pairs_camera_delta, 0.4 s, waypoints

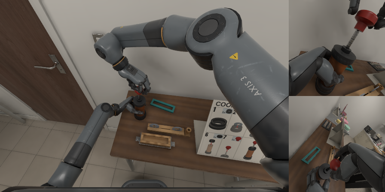R -26 -35 598, 1 61 79, 92 31 -25, 42, tips 16 17 123, 26 76 124, 6 76 124, -13 40 66. L -11 65 727, 89 38 27, -18 81 -57, 36, tips 17 -16 123, 25 -66 124, 6 -72 124, -14 -43 56. Base. Head 0 53. Camera 698, 0 -61 -79

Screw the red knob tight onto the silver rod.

R: position x=+1 y=-2 z=+1 rotation rx=-0.5 ry=-32.3 rz=-42.8 thumb thumb_x=+0 thumb_y=+0 thumb_z=+0 index index_x=+0 index_y=+0 index_z=+0 middle middle_x=+0 middle_y=+0 middle_z=+0 ring ring_x=+0 ring_y=+0 ring_z=+0 | L: position x=+0 y=+0 z=+1 rotation rx=-0.7 ry=+0.4 rz=-0.4 grip=-14 thumb thumb_x=+1 thumb_y=-35 thumb_z=-10 index index_x=+0 index_y=+13 index_z=-4 middle middle_x=-1 middle_y=+19 middle_z=-8 ring ring_x=+0 ring_y=+0 ring_z=+0 | base forward=+0 left=+0 turn_left=+0.0
